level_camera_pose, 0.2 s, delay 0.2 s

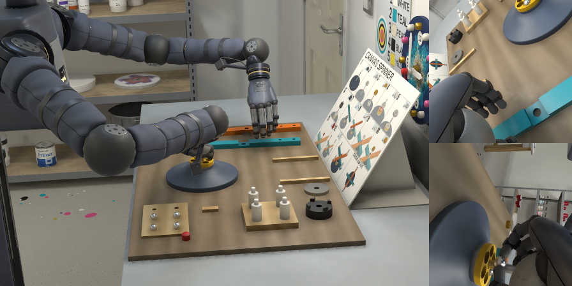R -64 644 1623, 32 67 67, -90 -1 44, 4, tips 18 33 106, 18 59 108, 7 45 64, -10 42 57, -22 42 52. L 90 662 1837, 4 100 0, -2 0 100, 40, tips 15 -19 124, 21 -74 126, 4 -74 125, -12 -75 122, -27 -77 109. Base. Camera 1569, -2 35 94, 100 4 0
R484661656532567567410499544004t500500500i500500500m500500500r500500500l500500500 L522665709504600500498500600040t500500500i500500500m500500500r500500500l500500500 B500500500

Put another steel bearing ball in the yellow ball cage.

R484664656532568567410499544000t500502499i501495498 L522666709504600500498500600040i500499500
